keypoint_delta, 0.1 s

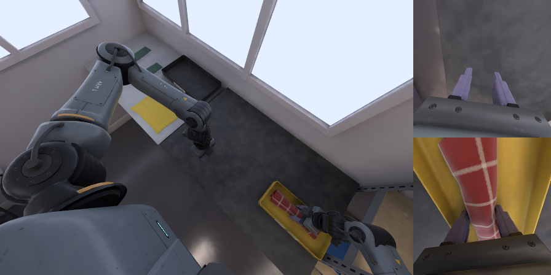R 430 777 -70, -12 98 13, -70 0 -71, 52. L -2 686 193, 13 98 -12, 70 0 71, 40. Base. Camera 797, 0 92 38, 100 0 0

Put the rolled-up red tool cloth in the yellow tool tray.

R499483500 L500500500 B500500500
